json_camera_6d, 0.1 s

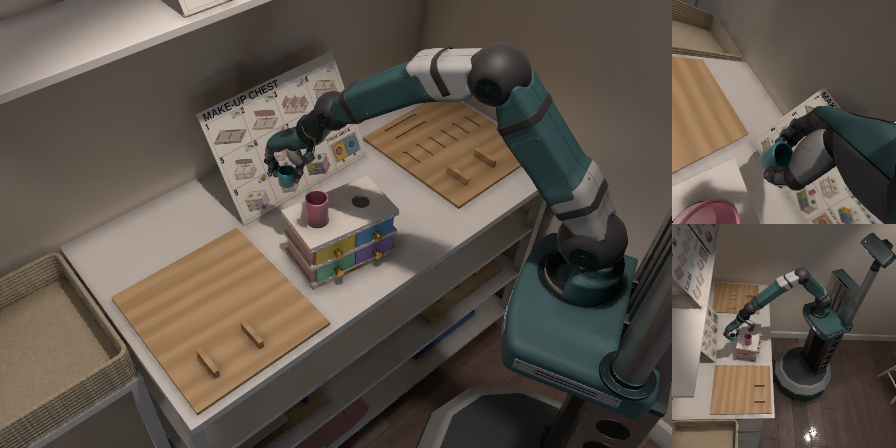R -111 -113 1452, 0 68 73, -86 -37 34, 33, tips 16 21 124, 23 68 125, 7 69 125. Base. Camera 1980, 0 -69 -73
{"arm": {"position": [-0.111, -0.113, 1.452], "rotation": [-0.506, 0.629, -0.590, -0.863, -0.373, 0.342], "gripper": 0.033, "thumb": [0.016, 0.021, 0.124], "index": [0.023, 0.068, 0.125], "middle": [0.007, 0.069, 0.125]}, "base": [0.000, 0.000, 0.000]}

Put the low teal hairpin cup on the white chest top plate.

{"arm": {"position": [-0.049, -0.128, 1.437], "rotation": [-0.550, 0.612, -0.568, -0.835, -0.400, 0.378], "gripper": 0.018, "thumb": [0.017, 0.036, 0.121], "index": [0.023, 0.062, 0.123], "middle": [0.006, 0.060, 0.122]}, "base": [0.000, 0.000, 0.000]}
